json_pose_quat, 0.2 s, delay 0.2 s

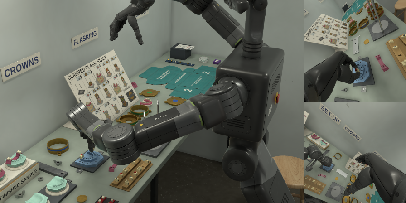R 431 74 511, 0 -1 -100, 100 0 0, 96, tips 15 -12 123, 21 106 124, 4 106 125, -13 107 122, -28 104 102. L 534 187 89, 5 2 -100, -29 96 0, 3, tips 16 -35 124, 16 -60 125, 6 -45 63, -11 -43 56, -22 -41 51. Base. Camera -288 1313 944, 40 -81 -43, -90 -44 0
{"right": {"position": [0.431, 0.074, 0.511], "rotation": [0.002, 0.708, 0.707, -0.002], "gripper": 0.096, "thumb": [0.015, -0.012, 0.123], "index": [0.021, 0.106, 0.124], "middle": [0.004, 0.106, 0.125], "ring": [-0.013, 0.107, 0.122], "little": [-0.028, 0.104, 0.102]}, "left": {"position": [0.534, 0.187, 0.089], "rotation": [0.028, -0.147, 0.989, 0.006], "gripper": 0.003, "thumb": [0.016, -0.035, 0.124], "index": [0.016, -0.060, 0.125], "middle": [0.006, -0.045, 0.063], "ring": [-0.011, -0.043, 0.056], "little": [-0.022, -0.041, 0.051]}, "base": [0.000, 0.000, 0.000]}

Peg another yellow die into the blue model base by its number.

{"right": {"position": [0.432, 0.073, 0.510]}, "left": {"position": [0.571, 0.194, 0.068], "rotation": [0.034, -0.044, 0.998, 0.000], "gripper": 0.000, "thumb": [0.017, -0.046, 0.121], "index": [0.017, -0.050, 0.122], "little": [-0.021, -0.041, 0.051]}}
